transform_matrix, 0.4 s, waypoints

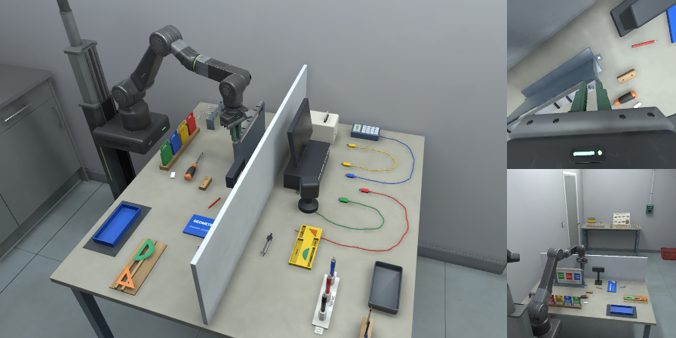R 697 -185 213, 0 0 -100, -42 -91 0, 15. Base. Camera 1281 -1401 1162, -30 71 -64, 93 36 -4
matrix: 0.909 -0.418 0.003 0.697 -0.418 -0.909 0.001 -0.185 0.002 -0.002 -1.000 0.213; gripper: 0.015
base: 0.000 0.000 0.000

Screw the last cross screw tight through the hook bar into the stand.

matrix: 0.909 -0.417 0.002 0.697 -0.417 -0.909 0.002 -0.185 0.001 -0.002 -1.000 0.211; gripper: 0.000
